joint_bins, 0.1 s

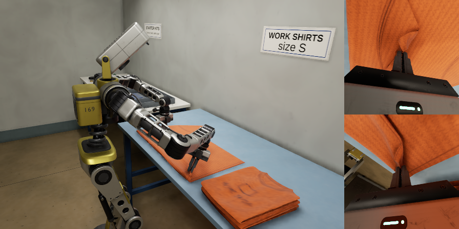R joints 47 51 -62 91 -102 105 -23, 360 -297 37, -43 -2 -90, 78 -52 -35, 4. L joints 78 42 -102 100 77 -72 -15, 429 176 41, 0 0 -100, 97 24 0, 4. Torso joints 444. Base. Camera -211 -1229 724, 42 84 -34, 90 -44 2

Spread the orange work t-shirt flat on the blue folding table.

127 129 128 130 128 128 129 3 128 130 128 131 127 128 129 2 128 131 128 128
